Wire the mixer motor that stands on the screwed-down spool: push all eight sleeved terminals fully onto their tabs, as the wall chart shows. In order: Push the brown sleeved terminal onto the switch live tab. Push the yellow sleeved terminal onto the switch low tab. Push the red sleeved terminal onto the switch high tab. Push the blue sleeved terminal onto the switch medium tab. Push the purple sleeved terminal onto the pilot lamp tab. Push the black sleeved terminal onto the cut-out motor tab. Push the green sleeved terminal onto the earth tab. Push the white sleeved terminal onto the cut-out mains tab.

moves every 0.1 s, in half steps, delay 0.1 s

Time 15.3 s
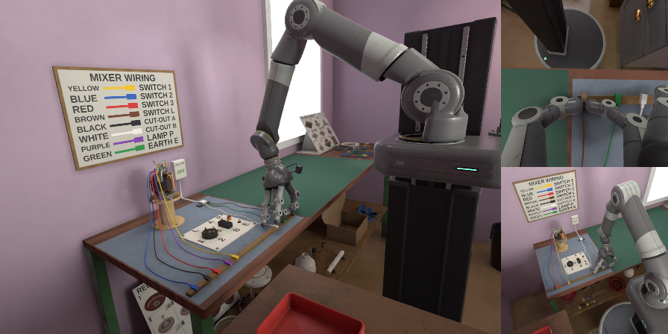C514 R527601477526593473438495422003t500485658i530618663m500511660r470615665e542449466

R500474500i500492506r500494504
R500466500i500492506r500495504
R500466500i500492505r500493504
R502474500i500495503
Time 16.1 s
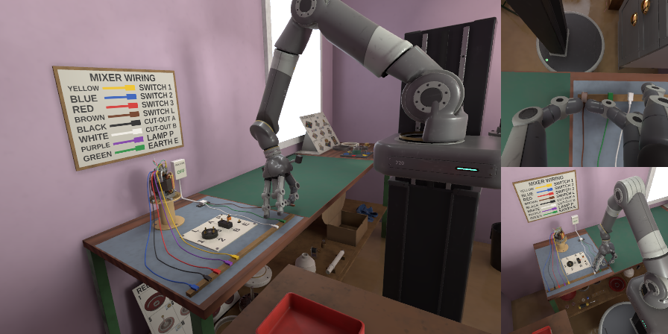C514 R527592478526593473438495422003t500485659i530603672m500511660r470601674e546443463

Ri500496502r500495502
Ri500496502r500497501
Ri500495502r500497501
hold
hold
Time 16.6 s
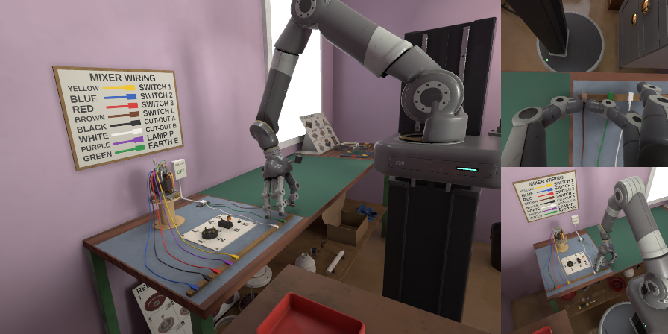C514 R527592478526593473438495422003t500485659i530597675m500511660r470596676e546443463

R493474494510500510500i500498501
R484450488519500523500
R466442478523500526500
R444448469523500526500
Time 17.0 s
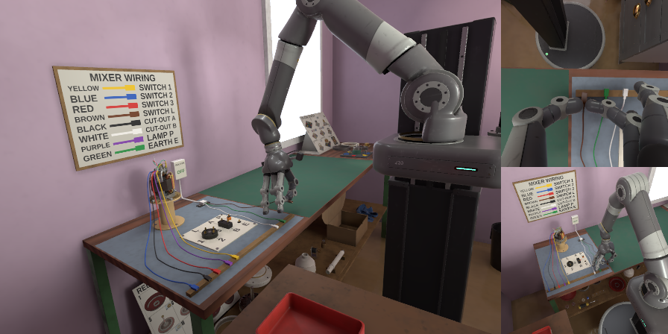C514 R524585476516597482438496422003t500485659i530595676m500511660r470595676e553432455

R424460464523500526500
R419470461523500526500
R417480460523500526500
R412488462523500526500
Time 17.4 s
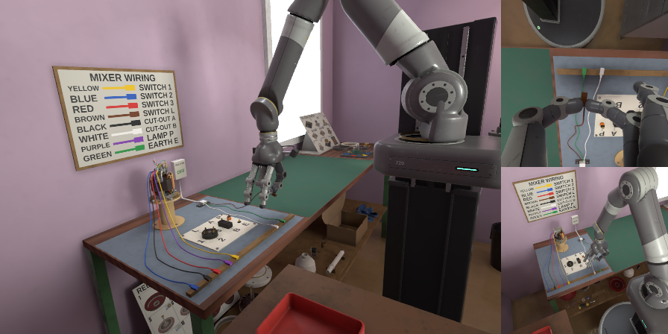C514 R506577468496600500439497421003t500485659i530594676m500511660r470595676e557426440

R418496463521498525500
R424502466521498523500
R427508469521500523500
R427512471519500523500
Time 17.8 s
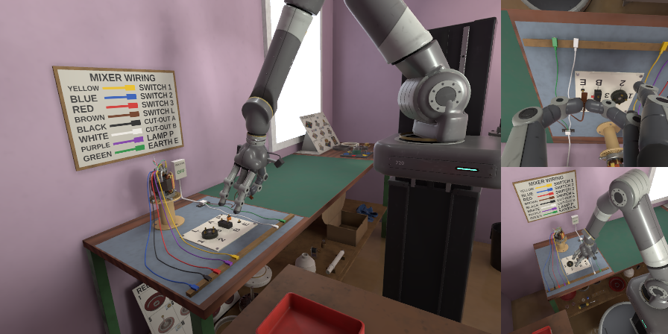C514 R488576461478596516439499421003t500485659i530594676m500511660r470595676e551428425

R426516473519500523500
R424522474521500523500
R421530476523500524500
R426538481525500526500
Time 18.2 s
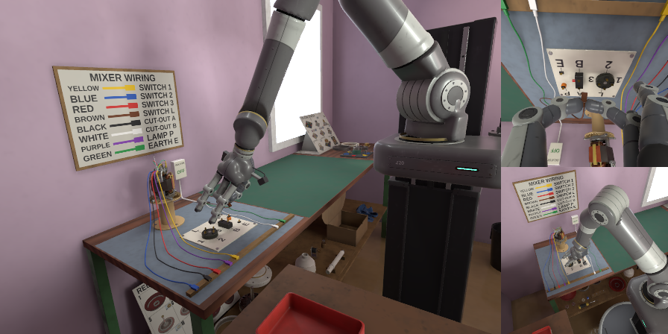C514 R471580455463588529439500421003t500485659i530594677m500511660r470595676e541439404

R435542487524500528500
R450542493526498529500
R467540499525498526500
R479532503517500516500
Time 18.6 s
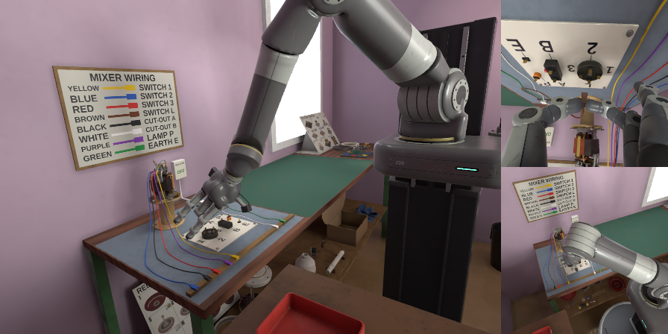C514 R458588453448575541439502421003t500485659i530594677m500511660r470595676e535455384

R488522508
R496512507
hold
hold
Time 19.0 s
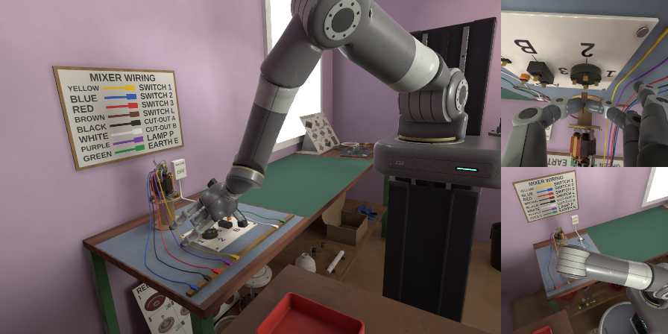C514 R455593453443568547439503421003t500485659i530594677m500511660r470595676e533467375

hold
hold
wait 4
R500502500
R500506498
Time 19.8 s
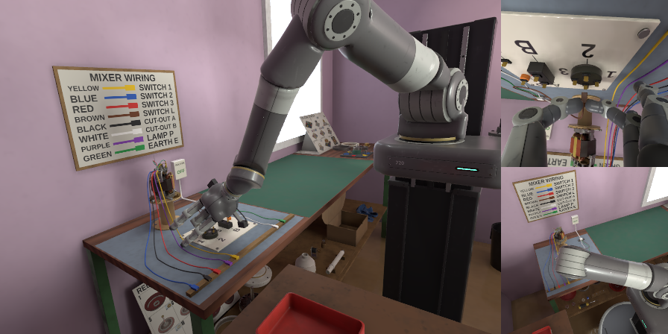C514 R455593453443568547439503421003t500485659i530594677m500511660r470595676e533467375

R500508498
R500506500
R502502498498500498500
R507502495495500495500
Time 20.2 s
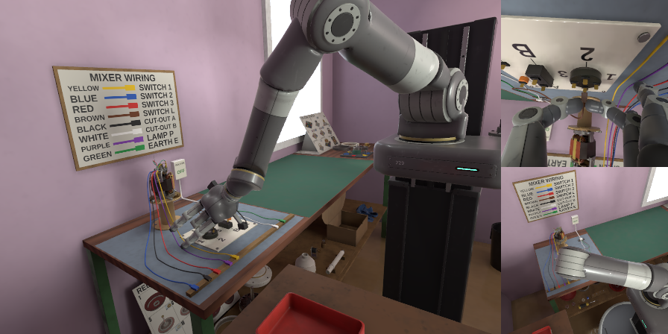C514 R455594453444568547439503421003t500485659i530594677m500511660r470595676e532468375

R507502495489500487500
R503500497481500477500
R500498500477500474500
R498498502477500474500
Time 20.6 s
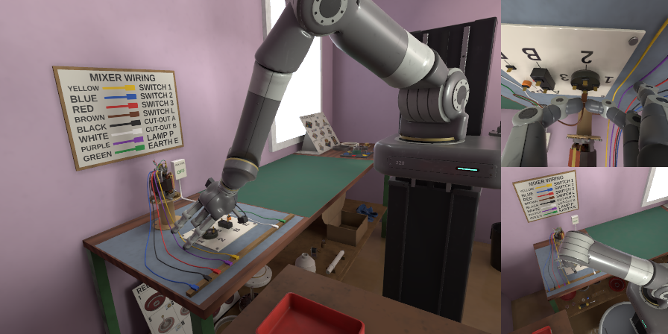C514 R456594452454581538439502421003t500485659i530594677m500511660r470595676e531457391

R500498500476500472500
R498498500476500472500
R498496502475500474500
R498498502475500474500
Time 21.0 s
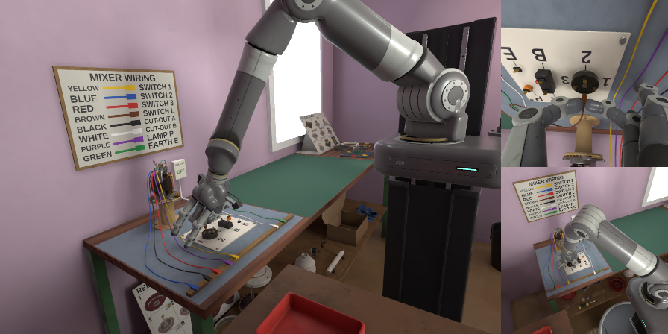C514 R457594452473593523439501421003t500485659i530594677m500511660r470595676e529450414

R498498502477502474500
R498498502479502475500
R498498500485500484500
R500500500
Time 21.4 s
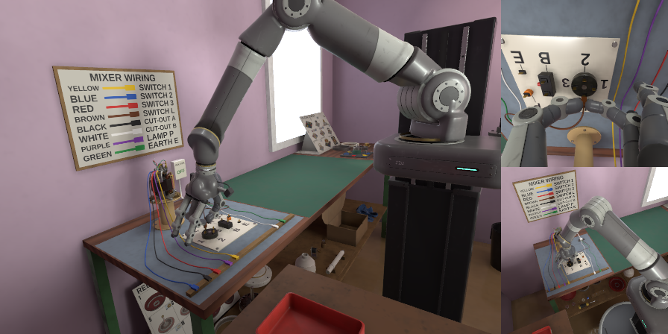C514 R456594452489599509439501421003t500485659i530594677m500511660r470595676e527452428

hold
hold
hold
hold
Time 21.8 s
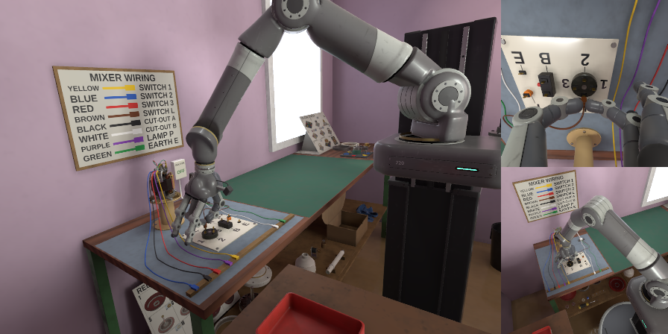C514 R456594452489599509439500421003t500485659i530594677m500511660r470595676e527452428

hold
R500502500t500512492i500502499m500482489r500502499
R500504500t500515490m500476485
R500508500t500516490i500501499m500476484r500501500
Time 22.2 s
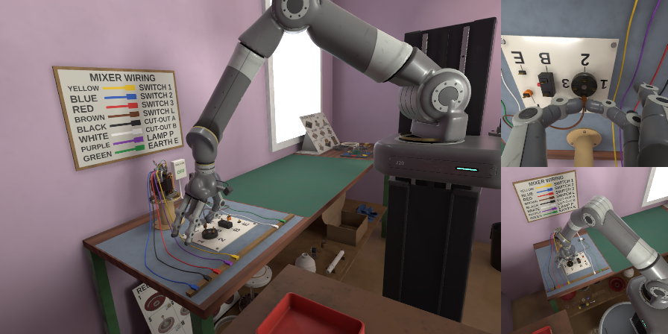C514 R456594452489599509439500421003t500485659i530595676m500511660r470595676e527452428

R500514500r500499500
R500518500i500499500
R500522500
R500526500
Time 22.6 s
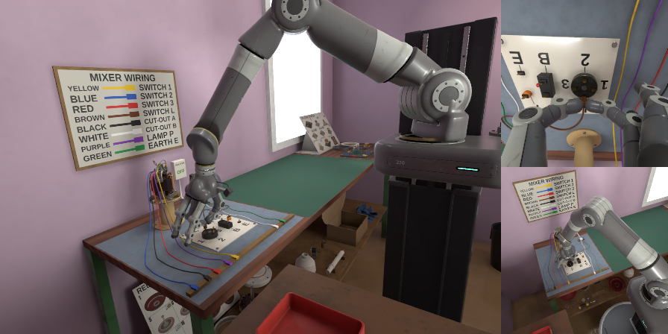C514 R456595452488599509439500421003t500485658i530595676m500511660r470595676e527453428

R500528500
hold
R502518498
R502512498
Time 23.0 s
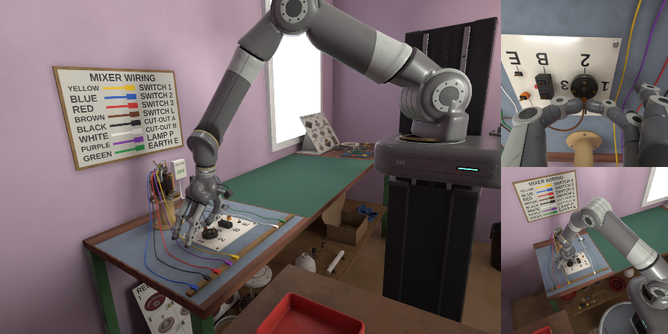C514 R456596452488599509439500421003t500485658i530595676m500511660r470595676e526453428

R502506498
R502498498
R502494500
R500494500
